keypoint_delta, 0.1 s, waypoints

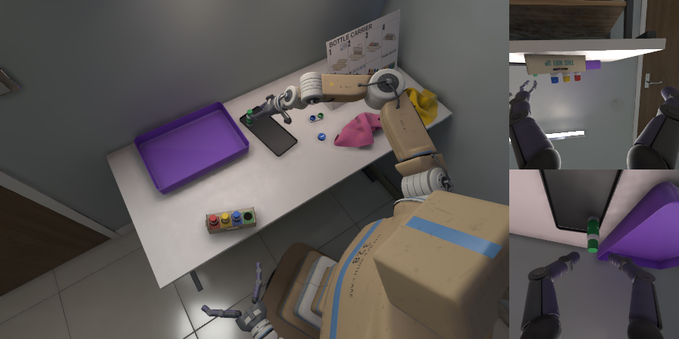R 31 835 685, -50 77 39, -62 -1 -78, 44, tips 0 -31 146, 0 30 146. L -55 888 59, -58 26 77, -80 0 -60, 126, tips 0 101 127, 0 -100 130. Base. Camera 963, 2 89 45, 100 -2 0

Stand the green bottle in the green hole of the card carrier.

R497504505502500505496500498t500500500i500500500 L500500500500500499500500499t500501500i500498499 B500500500
